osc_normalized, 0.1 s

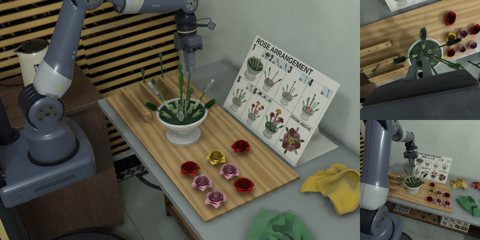R 563 -12 1068, -5 -16 -99, 2 -99 16, 13. Base. Camera -77 -1223 1841, 35 73 -58, 88 -47 -6

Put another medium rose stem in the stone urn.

[-0.006, -0.003, -0.020, 0.000, 0.000, 0.000, 0.99, 0.000, 0.000, 0.000]
